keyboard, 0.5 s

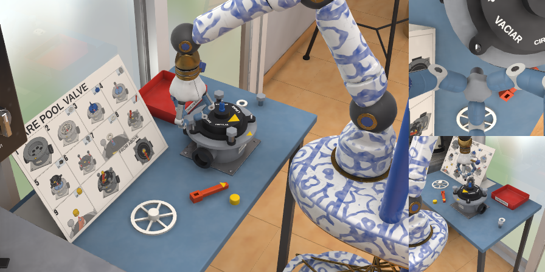R -42 1049 1305, 1 100 1, 61 0 -79, 23, tips 0 -20 131, 18 9 132, -17 9 131. Base. Camera 1195, 0 64 76, 100 0 0

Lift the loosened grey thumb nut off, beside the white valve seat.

> a20 f32 s41 e55 x15
